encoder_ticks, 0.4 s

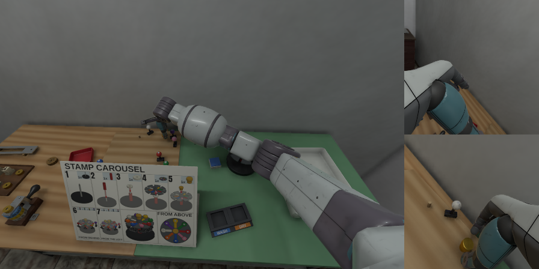R joints 72 16 -60 78 26 -69 45, 852 40 53, 0 0 -100, 99 14 0, 27, tips 21 25 153, 22 91 154, 9 54 93. L joints 29 61 42 127 70 -94 82, 536 504 559, 54 -55 -64, -69 -72 5, 83, tips 21 14 152, 22 -126 154, 8 -54 93. Torso joints 505. Base. Head -13 45. Camera 178 -18 678, 69 -16 -71, -22 -97 0
2869,2232,1363,2933,2344,1261,2556,27,21,25,153,22,91,154,9,54,93,2383,2747,2523,3497,2841,977,2978,83,21,14,152,22,-126,154,8,-54,93,505,0,0,2048,1901,2560

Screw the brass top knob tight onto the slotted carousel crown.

2858,2229,1362,2920,2333,1278,2556,27,21,25,153,22,91,154,9,54,92,2383,2746,2524,3497,2841,977,2978,84,21,13,152,22,-130,153,8,-54,93,505,0,0,2048,1901,2560
